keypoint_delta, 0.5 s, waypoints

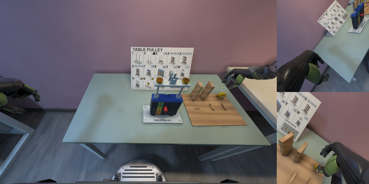R 531 430 442, -8 100 3, -3 -3 100, 36, tips 15 21 124, 24 73 126, 7 73 125, -10 40 66, -22 39 60. L -396 309 213, 1 100 0, -43 1 -90, 23, tips 15 -20 125, 15 -74 125, 6 -43 74, -10 -40 66, -21 -39 60. Base. Head 0 49. Camera 585, 0 75 66, 100 0 0

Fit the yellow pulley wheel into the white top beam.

R546563512499499496499498505t500500500i500500500m500500500r500500500l500500500 L500500501502500503499500495t500500500i500499500m500500500r500500499l500500500 B500500500
